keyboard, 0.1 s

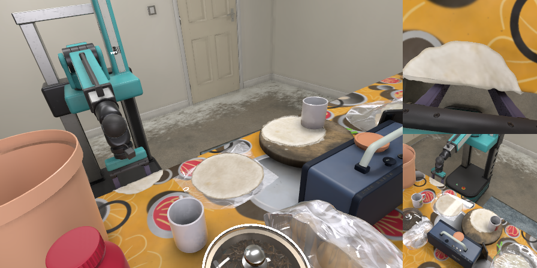R -290 574 611, 8 98 -16, -88 0 -47, 89. Camera 1246, -6 50 87, 99 12 0

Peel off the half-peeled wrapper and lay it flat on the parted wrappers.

> a4 f1 w7
